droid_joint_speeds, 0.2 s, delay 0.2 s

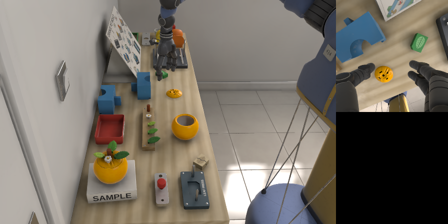R joints 122 62 -132 110 -72 9 -95, 673 -489 92, 0 1 -100, -65 -76 0, 88, tips 0 -56 177, 15 54 178, -15 55 178. Torso joints 639. Camera 968 844 858, -18 -78 -60, -98 21 3

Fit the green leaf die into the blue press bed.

[-0.04, 0.16, -0.04, -0.26, -0.01, -0.03, 0.09, 0.42, 0.000, 0.000, 0.000, 0.000, 0.000, 0.000, 0.000, 0.000, 0.000, 0.000]
